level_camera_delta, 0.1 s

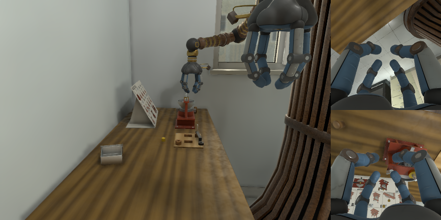R 166 216 1402, -1 100 0, -63 0 -78, 46, tips 0 -35 179, 34 0 179, -1 31 177, -35 0 179. L 247 52 501, 0 100 0, -9 0 100, 36, tips 0 28 179, 27 0 179, 0 -27 179, -27 0 179. Base. Camera 420, 0 24 97, 100 0 0

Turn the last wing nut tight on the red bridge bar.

R491513490500500500501t500500501i500500500m501502501r500500500 L499500499500500500499t500499500i500500501m500500501r500500501 B500500500
